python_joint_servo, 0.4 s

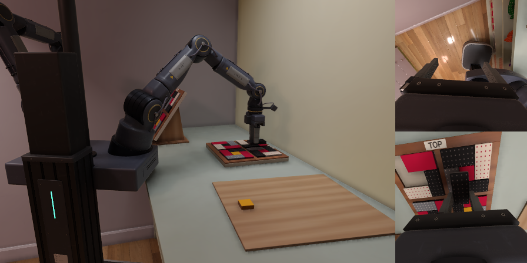R joints 25 40 -49 78 24 56 -2, 340 -625 85, 0 0 -100, -94 -34 0, 38. L joints 1 -4 3 106 -20 80 6, 341 286 314, 0 0 -100, 0 -100 0, 110. Torso joints 523. Base. Camera -914 -536 436, 96 13 -25, 13 -99 -1
right.servo_j([0.442, 0.704, -0.848, 1.353, 0.416, 0.977, -0.036])
right.gripper.move(0.038)
left.servo_j([0.019, -0.077, 0.051, 1.842, -0.351, 1.400, 0.097])
left.gripper.move(0.110)
torso.move(0.523)
base.move(0.000, 0.000, 0.000)

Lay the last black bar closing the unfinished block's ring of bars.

right.servo_j([0.397, 0.878, -0.845, 1.059, 0.460, 1.123, 0.131])
right.gripper.move(0.032)
left.servo_j([0.019, -0.079, 0.051, 1.843, -0.351, 1.401, 0.097])
